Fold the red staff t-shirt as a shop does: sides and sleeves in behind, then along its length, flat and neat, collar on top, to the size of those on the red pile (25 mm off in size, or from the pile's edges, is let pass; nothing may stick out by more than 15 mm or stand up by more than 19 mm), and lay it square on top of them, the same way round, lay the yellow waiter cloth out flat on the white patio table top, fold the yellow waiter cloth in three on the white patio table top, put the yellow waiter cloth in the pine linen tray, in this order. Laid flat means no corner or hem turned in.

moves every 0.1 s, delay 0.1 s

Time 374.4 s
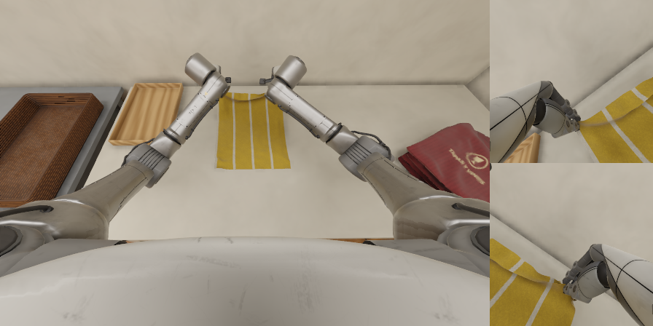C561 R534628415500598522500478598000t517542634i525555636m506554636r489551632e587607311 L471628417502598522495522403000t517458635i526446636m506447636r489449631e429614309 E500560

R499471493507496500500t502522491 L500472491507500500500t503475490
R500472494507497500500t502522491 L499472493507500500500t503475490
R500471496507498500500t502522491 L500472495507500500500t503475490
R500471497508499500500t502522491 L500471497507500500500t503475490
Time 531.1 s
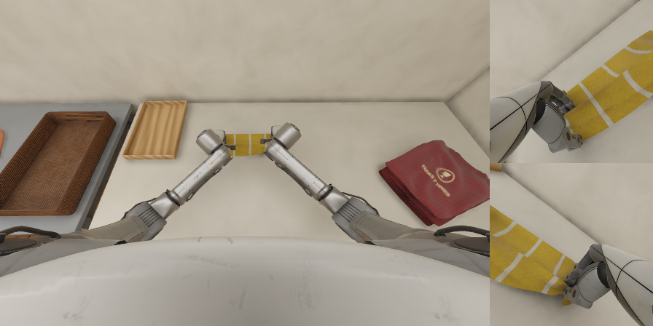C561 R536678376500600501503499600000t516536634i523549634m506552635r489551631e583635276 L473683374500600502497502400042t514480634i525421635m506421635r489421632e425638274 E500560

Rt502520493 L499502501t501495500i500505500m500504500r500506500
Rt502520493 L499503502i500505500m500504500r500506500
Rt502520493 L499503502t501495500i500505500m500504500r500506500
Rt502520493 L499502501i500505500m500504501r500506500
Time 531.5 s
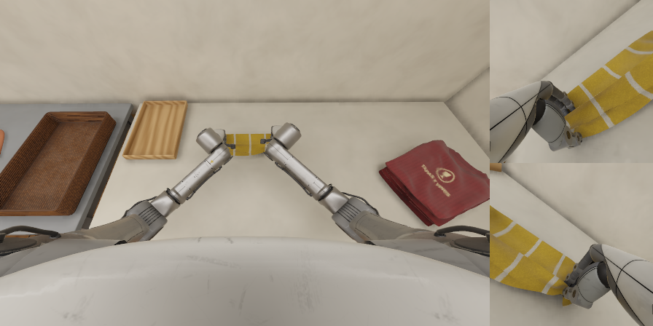C561 R536678376500600501503499600000t516536634i523549634m506552635r489551631e583635276 L473683375500600502497502400035t514477634i525426635m506426635r489428632e425637275 E500560

Rt502520493 L499502501t501495500i500505500m500504501r500506500
Rt502520493 L499503501t501494500i500506500m500504500r500506500
Rt502520493 L499503501i500506500m500505500r500506500
Rt502520493 L499503501t501494500i500506500m500505500r500506500
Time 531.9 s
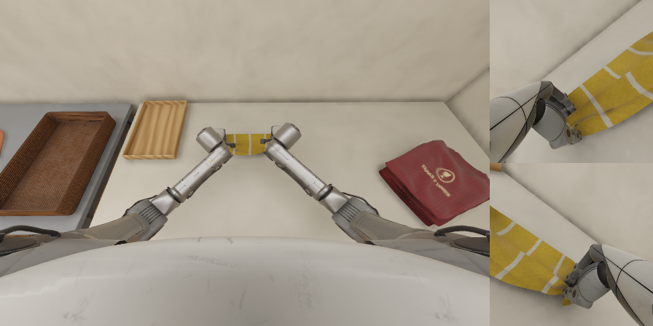C561 R536678376500600501503499600000t516536634i523549634m506552635r489551631e583635276 L473683377500600502497502400024t515472634i525432636m506432635r489435632e425637275 E500560

Rt502520493 L499502501t501494500i500507500r500506500
Rt502520493 L499502501t501494500i500507500m500505501r500506500
Rt502520493 L499503501t501494499i500507499m500504500r500506499
Rt502520493 L499503500t501493500i499508499m500505500r500506499
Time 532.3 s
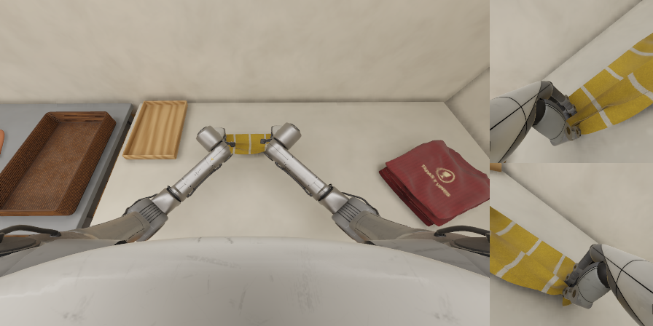C561 R536678376500600501503499600000t516536634i523549634m506552635r489551631e583635275 L473682378500600502497502400013t516468635i525439636m506437636r489443632e425637276 E500560

Rt502520493 Li499508499m500505500r500506500
Rt502520493 L500502499t501493499m500505500
Rt502520493 Lt500498499i500506499m500505500
Rt502520493 Lm500506500
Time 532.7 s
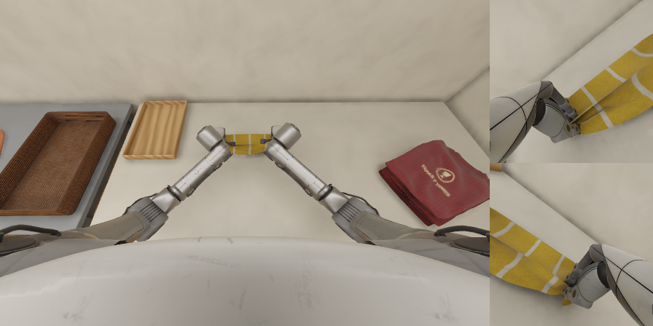C561 R536678376500600501503499600000t516536634i523549634m506552635r489551631e583635276 L473683378500600502497502400004t516464635i525446636m506443635r489449632e425637277 E500560

Rt502520493
Rt502520493 L499503498t500497500i500501500m500501500
R500499499t502520493 L499503498t501488497i499504498m500502498
Rt502520493 Lt502480494i497508496m500504497
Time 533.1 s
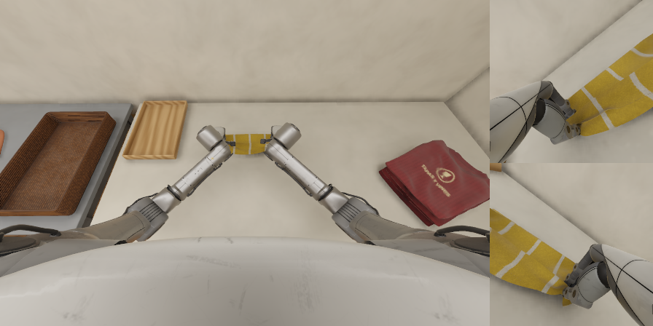C561 R536678376500600501503499600000t516536634i523549634m506552635r489551631e583635275 L473682378500600502497502400001t516465635i525449634m507445635r489449632e425637277 E500560

Rt502520493 Lt503474491i497510495m499507497
Rt502520493 L500502499t503475491
Rt502520493 Lt503475491
Rt502520493 Lt503476492
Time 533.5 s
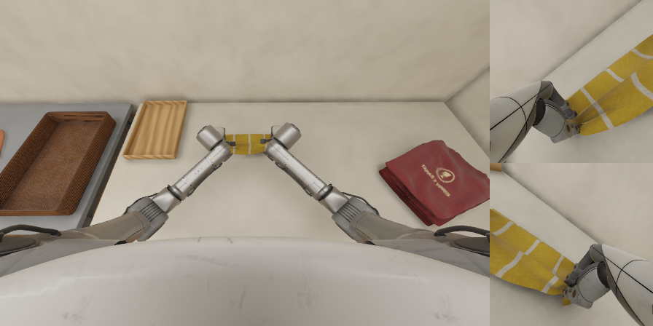C561 R536678376500600501503499600000t516536634i523549634m506552635r489551631e583635275 L473683378500600502497502400000t517462634i526449635m506448634r489449632e426637277 E500560

Rt502520493 Lt502477492
Rt502520493 Lt502477492
Rt502520493 Lt502477492i495512495m500506498
Rt502520493 Lt502477492
Rt502520493 Lt502477491m500506497
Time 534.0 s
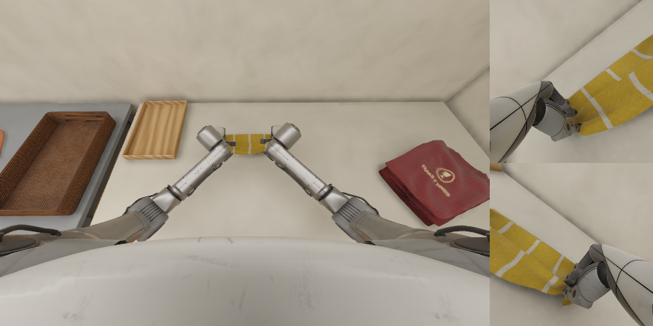C561 R536678376500600501503499600000t516536634i523549634m506552635r489551631e583635275 L473682378500600502497502400000t517461635i525448635m506448635r489449632e426637277 E500560

Rt502520493 Lt503477491m500506497
Rt502520493 Lt503477491
Rt502520493 Lt503477491
Rt502520493 Lt503477491
Rt502520493 Lt503477491
Rt502520493 L499502498t503477491
Rt502520493 L499501498t503477491
Rt502520493 L499500498t503477491
Rt502520493 L500498498t503477491
Rt502520493 L500497498t503477491
Rt502520493 L500496499t503477491
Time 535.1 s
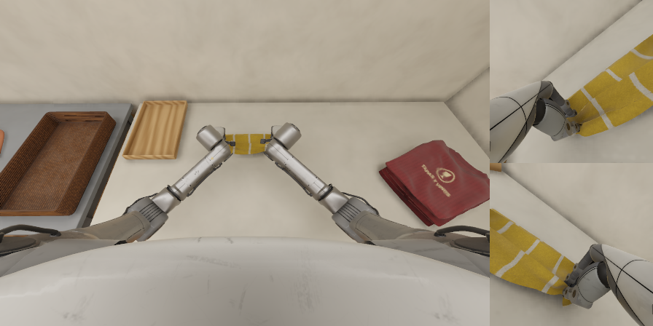C561 R536678376500600501503499600000t516536634i523549634m506552635r489551631e583635275 L473682378500600502497502400000t517461635i525448635m506448635r489449632e425637276 E500560

R500498500t502520493 L499493500t503477491
R500496501t502520493 L500490501t503477491
R500494502t502520493 L500488501t503477491
R500491503t502520493 L500486502t503477491
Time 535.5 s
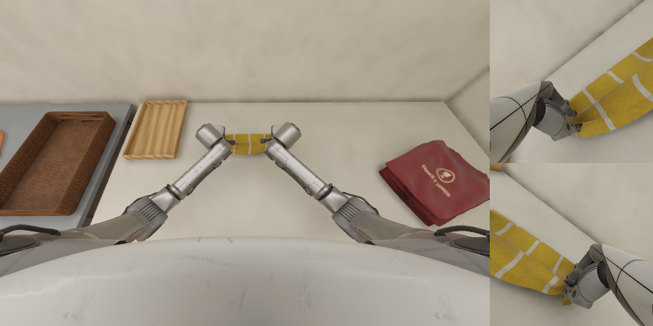C561 R536677376500600501503499600000t516536634i523549634m506552635r489551631e583635276 L473679378500600502497502400000t517460635i525448635m506448635r489449632e425636277 E500560

R500488504t502520493 L499486503t503477491
R500487504t502520493 L500486503t503477491
R500489504t502520493 L500487503t503477491
R499491503t502520493 L500490503t503477491
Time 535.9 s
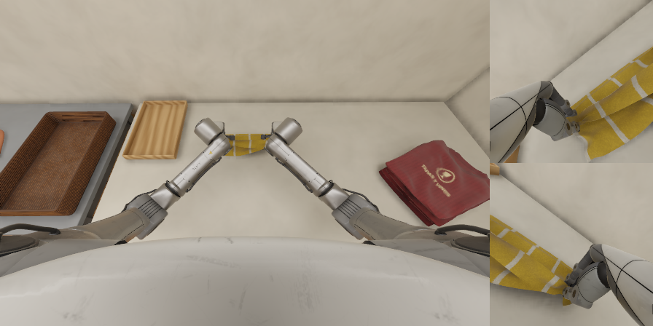C561 R536672378500600501503499600000t516536634i523549634m506552635r489551631e583634278 L473673380500600502497502400000t517460635i525448635m506448635r489449632e425635279 E500560

R499493502t502520493 L500494501t503477491
R500497500t502520493 Lt503477491
Rt502520493 Lt503477491
Rt502520493 L500499499t503477491
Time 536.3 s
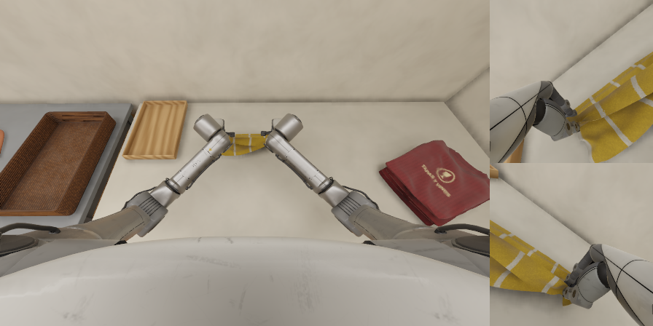C561 R536670379500600501503499600000t516536634i523549634m506552635r489551631e583633279 L473671380500600502497502400000t517460635i525448635m506448635r489449632e425635280 E500560

Rt502520493 Lt503477491
Rt502520493 Lt503477491
Rt502520493 L500500499t503477491
R500500498t502520493 L500502498t503477491
R500501498t502520493 L500504497t503477491
R500501497t502520493 L499506496t503477491
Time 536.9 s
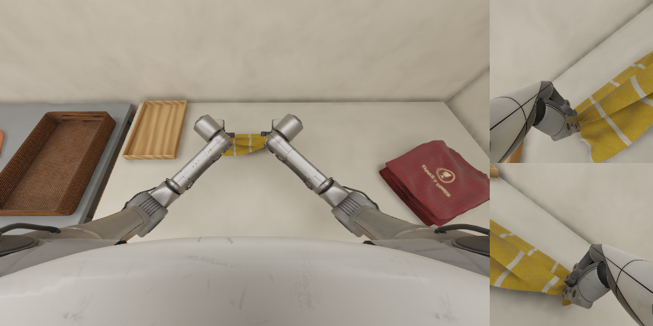C561 R536671379500600501503499600000t516536634i523549634m506552635r489551631e583633279 L473672380500600502497502400000t517460635i525448635m506448635r489449632e425635280 E500560

R499502497t502520493 L499508496500500501500t503477491
R499503496t502520493 L500508496t503477491
R500504496t502520493 L500508496t503477491
R500504496t502520493 L499508496t503477491
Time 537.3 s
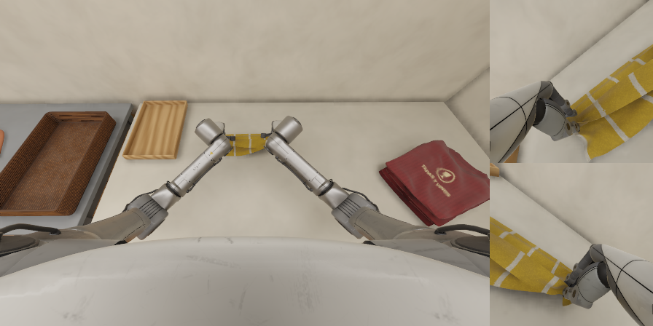C561 R536673378500600501503499600000t516536634i523549634m506552635r489551631e583634278 L473676379499600501497501400000t517460635i525448635m506448635r489449632e425636278 E500560

R500504496t502520493 L500508495t503477491
R499504495t502520493 L500507495t503477491
R499504495t502520493 L500507496t503477491
R500503495t502520493 L500506497t503477491
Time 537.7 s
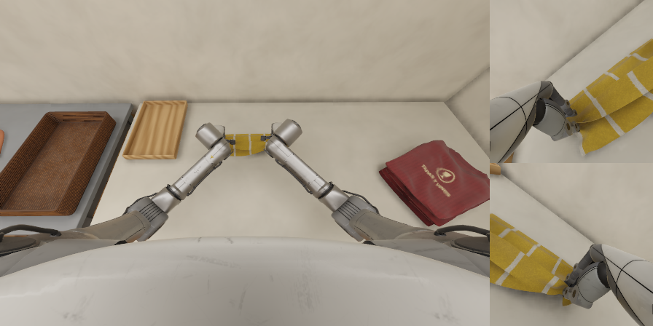C561 R536675376500600501503499600000t516536634i523549634m506552635r489551631e583635276 L473680377499600501497501400000t517460635i525448635m506448635r489449632e426637276 E500560

R500502496t502520493 L500503498t503477491
R500501498t502520493 L500501498t503477491
R500500499t502520493 Lt503477491
Rt502520493 Lt503477491
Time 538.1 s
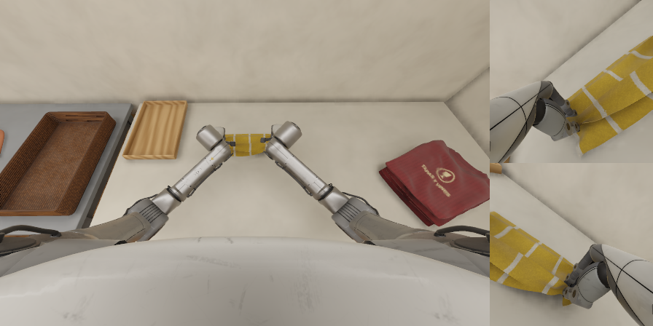C561 R536676375500600501503499600000t516536634i523549634m506552635r489551631e583635275 L473681377499600501497501400000t517460635i525448635m506448635r489449632e426637275 E500560

Rt502520493 Lt503477491
Rt502520493 Lt503477491
Rt502520493 Lt503477491
Rt502520493 Lt503477491
Rt502520493 Lt502482493i497507497m500502498r500496500
Rt502520493 L500499498t500497497i500492501m500489500r500488501
Rt502520493 L500499496t498511499i501480501m500482500r500478501
Rt502520493 L500499496t498515500i501476501m500477502r500483500
Rt502520493 L499499496t497516501i500480498m500485500r500491499
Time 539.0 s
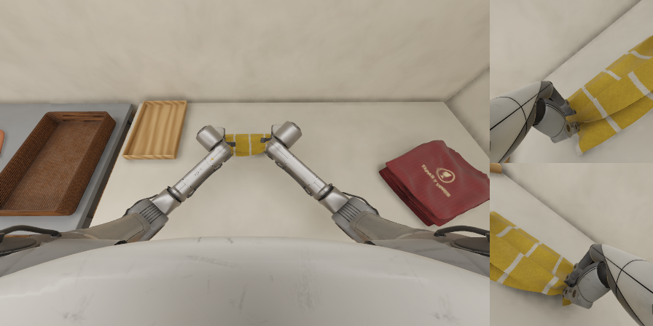C561 R536676375500600501503499600000t516536634i523549634m506552635r489551631e583635275 L473681376499600501497501400012t516464633i525438637m507435635r489433633e426637275 E500560

Rt502520493 L499499495t499507501i499490499m500492500r500493499
Rt502520493 L500499495
Rt502520493 L500499496
Rt502520493 L500497496i500501500
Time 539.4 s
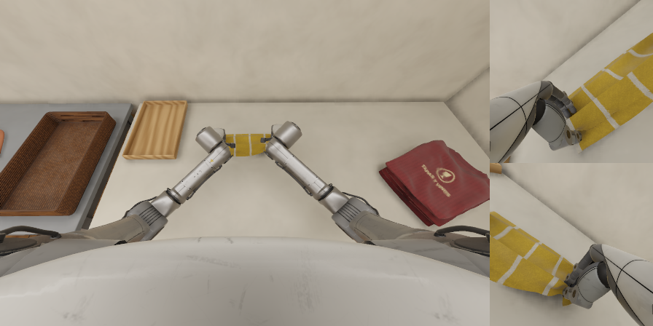C561 R536676375500600501503499600000t516536634i523549634m506552635r489551631e583635275 L473681374499600502497501400036t514475635i524423636m507423635r489424631e425638273 E500560

Rt502520493 L500496497
Rt502520493 L500494497
Rt502520493 L500492498e497498504
Rt502520493 L500491499
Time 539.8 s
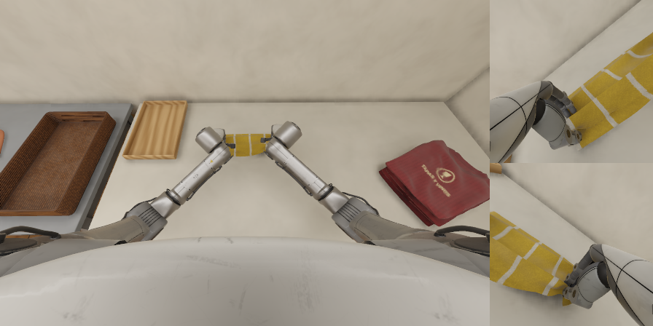C561 R536676375500600501503499600000t516536634i523549634m506552635r489551631e583635275 L473679373499600501497501400035t514475635i524424635m507423635r489423631e424638273 E500560

Rt502520493 L500490500
Rt502520493 L500491500499500500500
Rt502520493 L500492501
Rt502520493 L500494501
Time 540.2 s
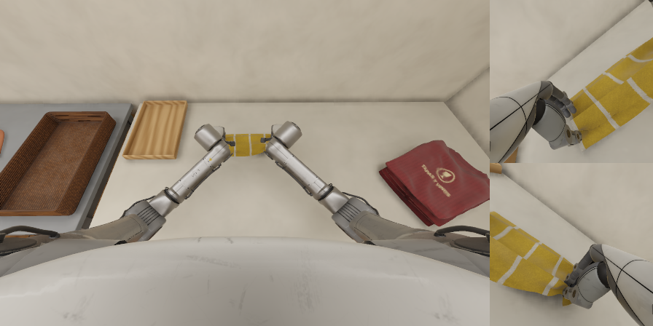C561 R536676375500600501503499600000t516536634i523549634m506552635r489551631e583635275 L473676374499600501497501400035t514475635i524424635m507423635r489423631e424637275 E500560

Rt502520493 L500496501
Rt502520493
Rt502520493
Rt502520493
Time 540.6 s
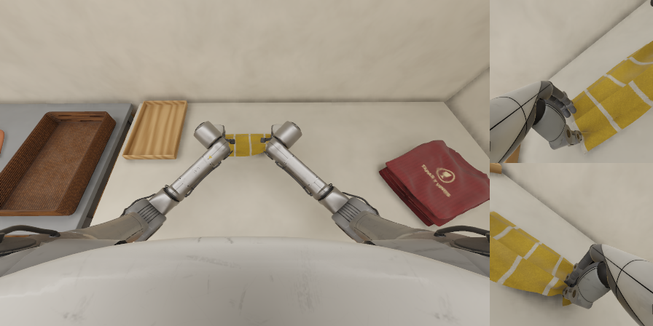C561 R536676375500600501503499600000t516536634i523549634m506552635r489551631e583635275 L473674374499600501497501400035t514475635i524424635m507423635r489423631e424637275 E500560

Rt502520493
Rt502520493
Rt502520493 L502500500t500502500i500498500m500498500r500498500
Rt502520493 L506502502501499499500
Rt502520493 L509505504
Rt502520493 L509507505500500500500
Rt502520493 L508509504
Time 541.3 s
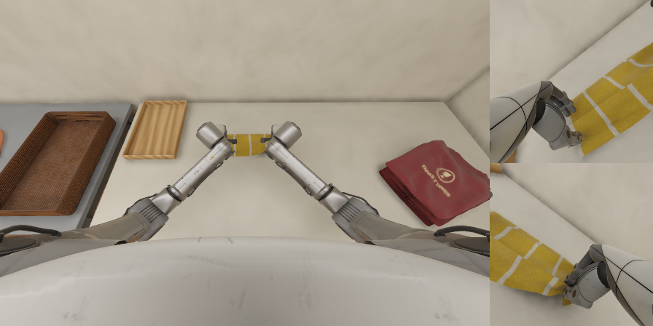C561 R536676375500600501503499600000t516536634i523549634m506552635r489551631e583635275 L475676376500600501498501400039t514477635i525422636m507421635r489421631e427637277 E500560

Rt502520493 L507510501
Rt502520493 L504509499e501499502
Rt502520493 L502507498e495498503
Rt502520493 L500504498e495498503
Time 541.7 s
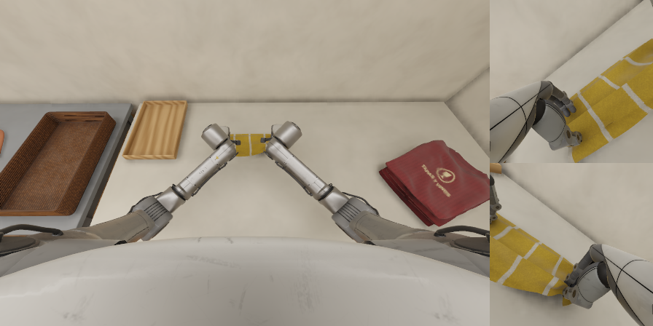C561 R536676375500600501503499600000t516536634i523549634m506552635r489551631e583635275 L478681377500600501497501400039t514477635i525422636m507421635r489421631e428636278 E500560

Rt502520493
Rt502520493
Rt502520493
Rt502520493
Rt502520493 L500500499
Rt502520493 L500501499
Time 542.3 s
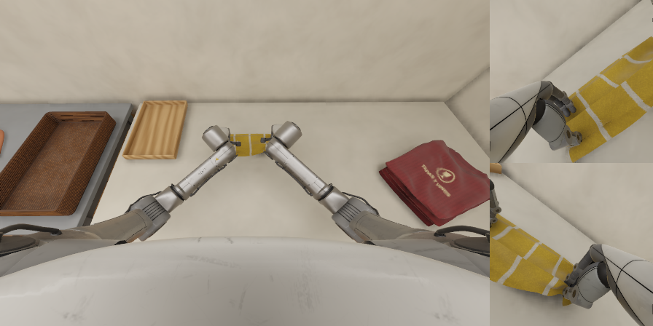C561 R536676375500600501503499600000t516536634i523549634m506552635r489551631e583635275 L478681376500600501497501400039t514477635i525422636m507421635r489421631e427636278 E500560

Rt502520493 L500501499
Rt502520493 L500501500
Rt502520493 L500502500
Rt502520493 L500502499
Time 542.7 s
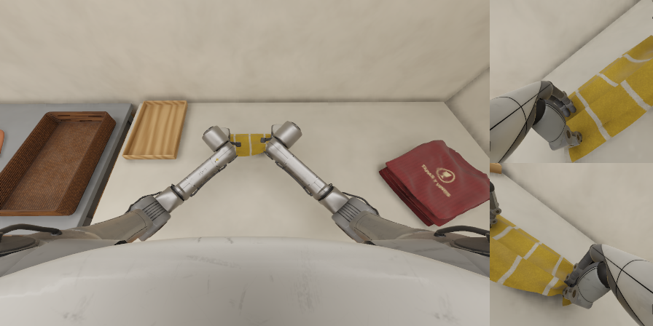C561 R536676375500600501503499600000t516536634i523549634m506552635r489551631e583635275 L478682377500600501497501400039t514477635i524422635m507421635r489421631e427636278 E500560

Rt502520493
Rt502520493 Lt500500499
Rt502520493
Rt502520493 Li501500500
Rt502520493
Rt502520493 Lt500499500i501499500
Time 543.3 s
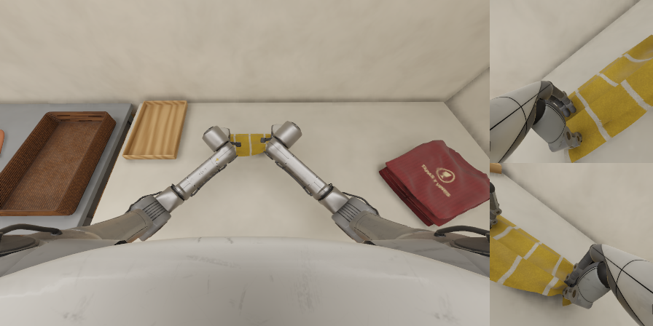C561 R536676375500600501503499600000t516536634i523549634m506552635r489551631e583635275 L478683377500600501497501400040t514478634i525422635m507422635r489421631e427636278 E500560

Rt502520493
Rt502520493 Li500499500
Rt502520493 Lt499503500i500495500m500495500r500496500
Rt502520493 L500501497t499508500i500490500m500490500r500492500
Rt502520493 L500501496t498513500i500485500m500486500r500490500
Rt502520493 L499501496t497515500i500484500m499485500r500491500
Rt502520493 L499502496t498513500i500488499m499488500r500494500
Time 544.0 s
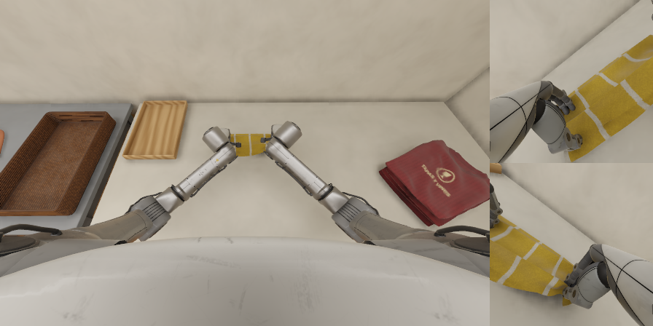C561 R536676375500600501503499600000t516536634i523549634m506552635r489551631e583635275 L478683376500600501497501400059t513485634i525410635m507410635r489412631e427637277 E500560

Rt502520493 L500502496t498510500i500493499
Rt502520493 L500502495i500502500m500496500
Rt502520493 L499502495t500496500m501499500r500502500
Rt502520493 L499502495t501485499i500508501m501504500
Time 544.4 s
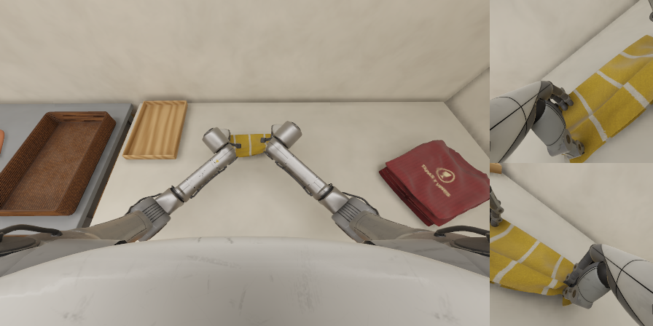C561 R536676375500600501503499600000t516536634i523549634m506552635r489551631e583635275 L478683375500600501497501400075t511494634i525403635m506402635r489408631e427637276 E500560

Rt502520493 L499502496t502477498i499511500m500507500
Rt502520493 L499502496t502475497i499512500m500509500
Rt502520493 Lt501485498m500507500r500502500
Rt502520493 L500501497t499495500i500507500m500506500r500506500
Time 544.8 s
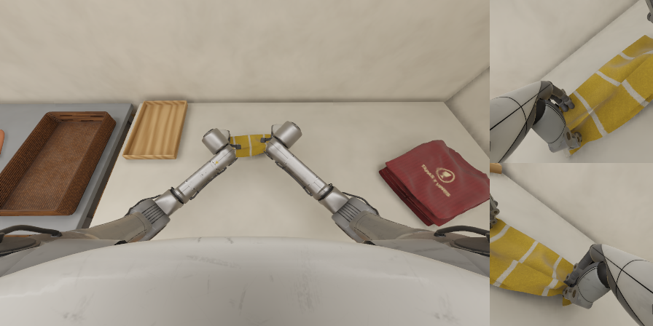C561 R536676375500600501503499600000t516536634i523549634m506552635r489551631e583635275 L478683374500600501497501400043t515470632i524413635m506409635r489410631e427637275 E500560

Rt502520493 Lt499502501m500505500r500508500
Rt502520493 L500502498t499504501r500507500
Rt502520493 Li500502500m500503500r500505500
Rt502520493 Lt499503501r500503500
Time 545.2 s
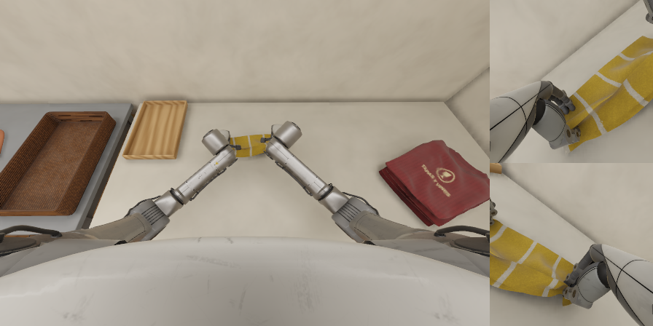C561 R536676375500600501503499600000t516536634i523549634m506552635r489551631e583635275 L478683374500600502498502400038t515470633i524417635m506415635r489418632e427637275 E500560

Rt502520493 Lt499503501i500501500m500501500
Rt502520493 Lt499503501r500501500
Rt502520493 Lr500501500
Rt502520493 Lt499503501
Rt502520493
Rt502520493
Rt502520493 Lt500499500i500503500m500501500r500501500
Rt502520493 Lt500492498i500507499m500504500
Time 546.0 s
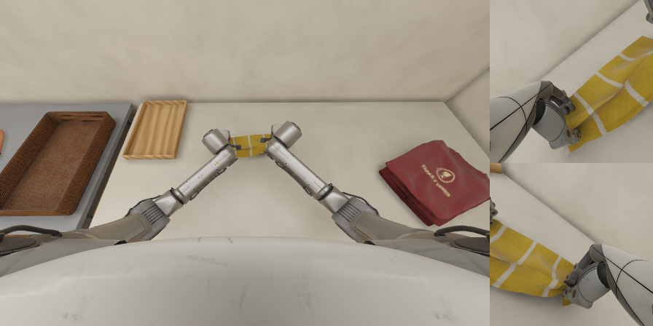C561 R536676375500600501503499600000t516536634i523549634m506552635r489551631e583635275 L478683374500600501497501400038t515471633i524417635m506416635r489421632e427637275 E500560

Rt502520493 Lt501485496i500511498m500506499
Rt502520493 Lt501483495i499511498m500506499r500501500
Rt502520493 Lt500487497i499509499m500506500r500502500
Rt502520493 Lt499492498i500506499m500505500r500503500
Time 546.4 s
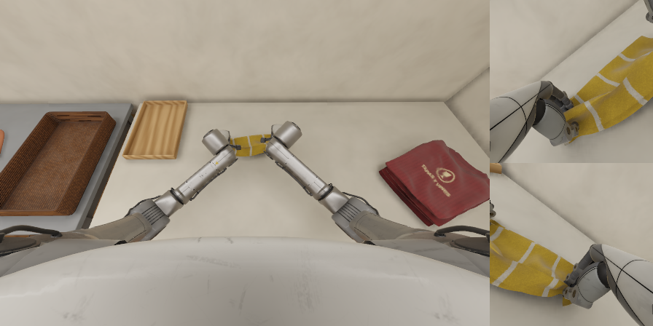C561 R536676375500600501503499600000t516536634i523549634m506552635r489551631e583635275 L478683374500600501497501400013t518456629i524428633m506423634r489423631e427637275 E500560

Rt502520493 Lt499495499i500505499m500504500r500504500
Rt502520493 L499502498t499495499i500505499m500504500r500505500
Rt502520493 Lt499496499i500505500m500504500
Rt502520493 L500503498t499496499m500504500r500503500
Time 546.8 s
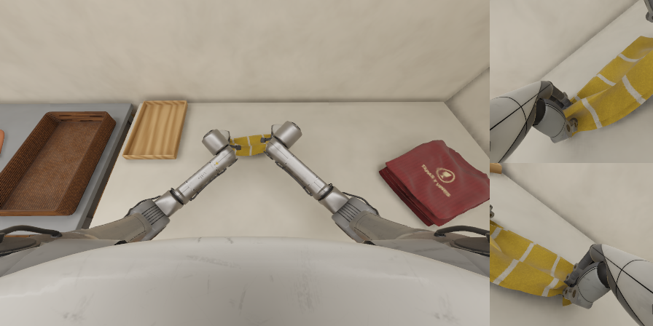C561 R536676375500600501503499600000t516536634i523549634m506552635r489551631e583635275 L478683374500600502497502400005t519452629i524432633m506428634r489428631e427637275 E500560

Rt502520493 L500503497t499495499i500505500r500503500
Rt502520493 Lt499494498i499506499m500503500r500503500
Rt502520493 L499503496t499494498m500503500r500503500
Rt502520493 Lt499493497i499507498m500504499
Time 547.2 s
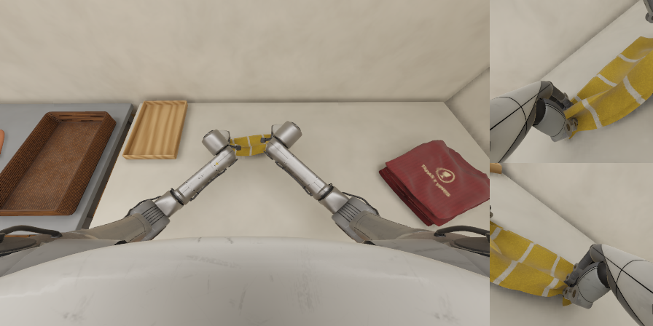C561 R536676375500600501503499600000t516536634i523549634m506552635r489551631e583635276 L478683373500600502498502400004t519451630i524433634m506430634r489431632e427638275 E500560

Rt502520493 L499503496t499493498r500502500
Rt502520493 Lt499493497
Rt502520493 L499503496t499493497
Rt502520493 Lt500492497i499508498r500501500
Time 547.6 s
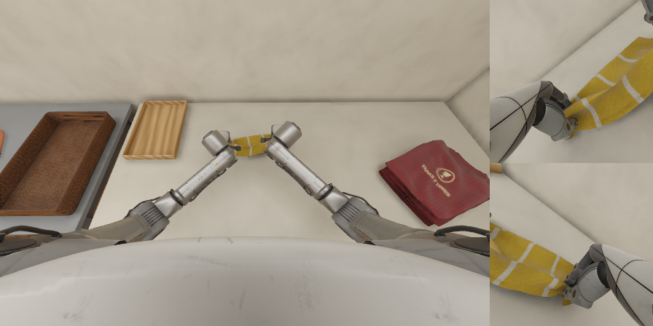C561 R536676375500600501503499600000t516536634i523549634m506552635r489551631e583635275 L478683373500600502497502400003t519451630i524433634m506431634r489433632e426638274 E500560

Rt502520493 L499503496t500493497
Rt502520493 Lt500493497
Rt502520493 Lt500493498m500503500
Rt502520493 L499503496t500492498
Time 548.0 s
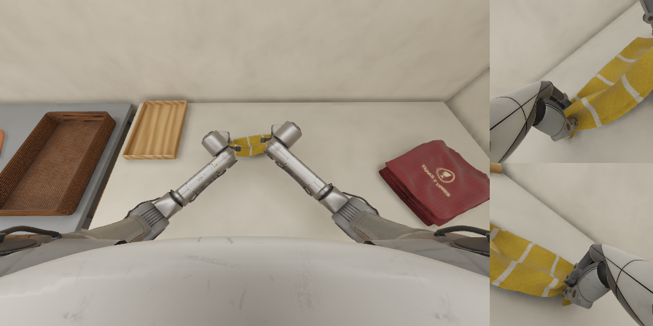C561 R536676375500600501503499600000t516536634i523549634m506552635r489551631e583635276 L478683372500600502497502400002t519451630i524433634m506432634r489434632e426638274 E500560

Rt502520493 Lt500492497r500501500
Rt502520493 L500504496t500491497i499509498m500504499
Rt502520493 Lt500491496i499510497r500502500
Rt502520493 L499503497t500491496
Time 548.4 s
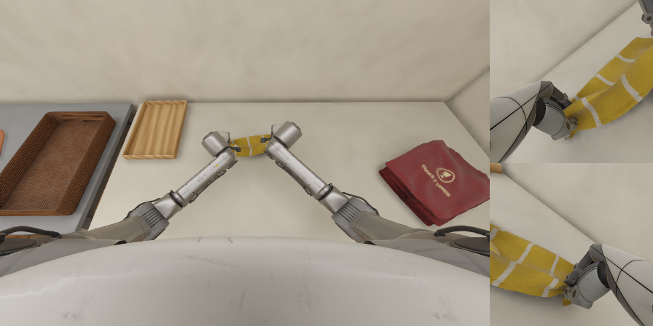C561 R536676376500600501503499600000t516536634i523549634m506552635r489551631e583635276 L478683372500600502498502400002t519451631i524433635m506432634r489435632e426638273 E500560

Rt502520493 Lt500491496m500504499
Rt502520493 Lt500491496
Rt502520493 Lt500491496
Rt502520493 Lt500491496
Rt502520493 Lt500491496
Rt502520493 Lt500491496
Rt502520493 Lt500491496
Rt502520493 Lt500491496
Rt502520493 Lt500491496
Rt502520493 Lt500491496
Rt502520493 Lt500491496
Rt502520493 L500502498t500491496
Rt502520493 L500501498t500491496
R500498499t502520493 L499499498t500491496
R500497499t502520493 L499495498t500491496
R500497499t502520493 L500491498t500491496
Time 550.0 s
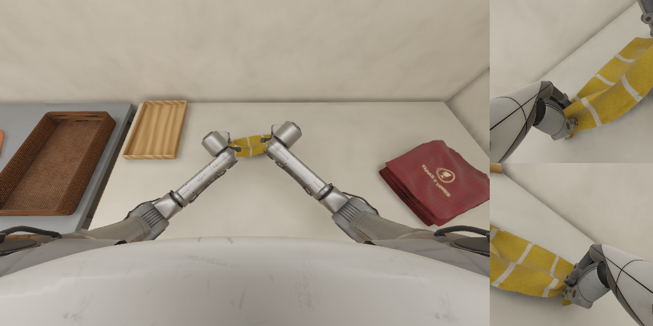C561 R536675375500600501503499600000t516536634i523549634m506552635r489551631e583635275 L478683371500600501497501400002t519451631i524433634m507433635r489436632e426638273 E500560

R500496499t502520493 L500489499t500491496
R500495499t502520493 L500489500t500491496
R500495499t502520493 L500488501t500491496
R499495499t502520493 L500488501t500490496
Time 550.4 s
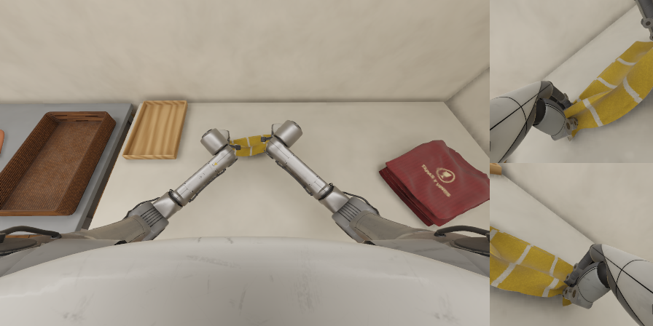C561 R536674375500600501503499600000t516536634i523549634m506552635r489551631e583635276 L478678371500600501497501400001t519451631i524434634m507433634r489436632e426638274 E500560

R499495498t502520493 L499489502t500490496
R499495498t502520493 L500489503t500490496
R500495498t502520493 L500490503499500500500t500490496m500504498
R500496499t502520493 L500492502t500490496i499510497
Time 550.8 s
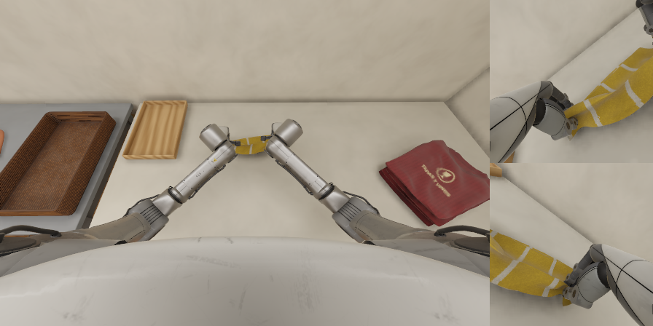C561 R536672375500600501503499600000t516536634i523549634m506552635r489551631e583635276 L478674372500600501497501400001t519451631i524434634m507433634r489436632e426637276 E500560

R500497499t502520493 L500495501t500490496
Rt502520493 L500497500t500490496
Rt502520493 Lt500490496r500501500
Rt502520493 Lt500490496
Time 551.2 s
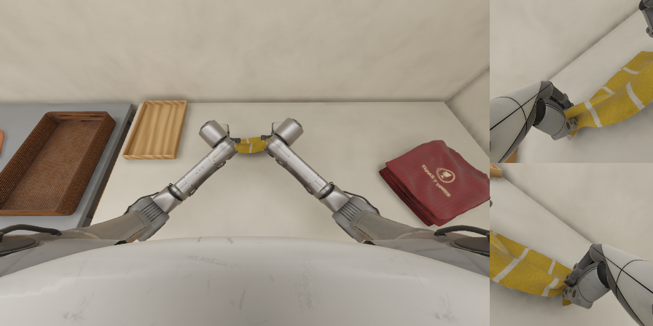C561 R536671375500600501503499600000t516536634i523549634m506552635r489551631e583635276 L478672373500600500497500400001t519451631i524434634m507434634r489436632e426636277 E500560

Rt502520493 Lt500490496
R500499499t502520493 Lt500490496
Rt502520493 L500499499t500490496e490494508
Rt502520493 Lt500490496e472485520
Rt502520493 Lt500490496e461475530
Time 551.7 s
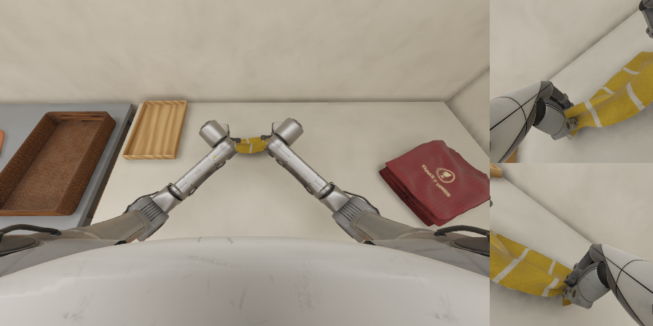C561 R536671375500600501503499600000t516536634i523549634m506552635r489551631e583635276 L478672373500600500498500400001t519451631i524434634m507434634r489437632e420634281 E500560

Rt502520493 Lt500490496e461469534
Rt502520493 Lt500489495e465464535
Rt502520493 Lt500489495e470461536
Rt502520493 L500498499t500490496e476459536
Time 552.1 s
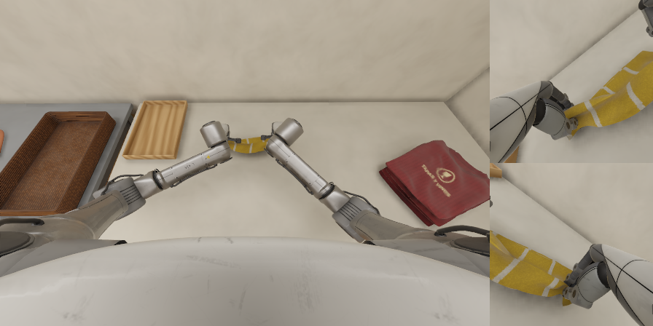C561 R536671375500600501503499600000t516536634i523549634m506552635r489551631e583635276 L478672373499600501498501400001t519451631i524434634m507434634r489437632e406619295 E500560

Rt502520493 Lt500490496e481457536
Rt502520493e502498504 Lt500490496e487454536
Rt502520493 Lt500490496e492453535
Rt502520493 Lt500490496e498453534
